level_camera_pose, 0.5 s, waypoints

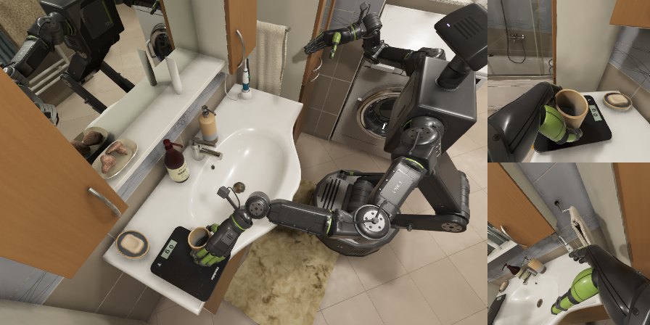R 294 608 953, -62 40 -68, -71 10 70, 96, tips 15 -12 123, 21 106 124, 4 106 125, -13 107 122, -28 104 102. L -144 776 238, -67 73 15, 31 8 95, 62, tips 15 -9 125, 21 -84 125, 4 -88 125, -13 -89 122, -28 -82 109. Camera 884, -1 83 56, 100 2 0
R573652488438540432429510570096t500500500i500500500m500500500r500500500l500500500 L464694310433573515531508595062t500500500i500500500m500500500r500500500l500500500

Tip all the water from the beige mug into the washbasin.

R573652488438539432429510570096 L478693331459591505547517587048t502465493i500519498m500510499r500504500l500501500
